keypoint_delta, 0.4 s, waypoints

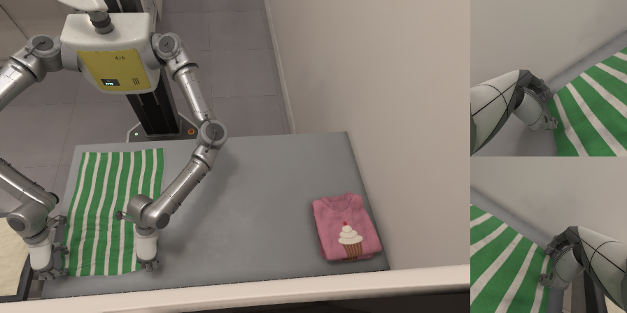R -586 1010 74, 5 100 -2, 7 -3 -100, 45, tips 14 20 134, 25 81 135, 7 81 135, -11 82 132. L -286 1009 99, -5 100 -3, -10 3 99, 43, tips 14 -21 134, 25 -81 135, 6 -80 135, -11 -81 132. Base. Camera 1844, 3 89 45, 100 -3 0

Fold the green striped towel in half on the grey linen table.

R501501498499501518501500482t499490500i500509500m500510500r500510500 L499500499499501518503500483t499510500i500490500m500490500r500490500 B500500500
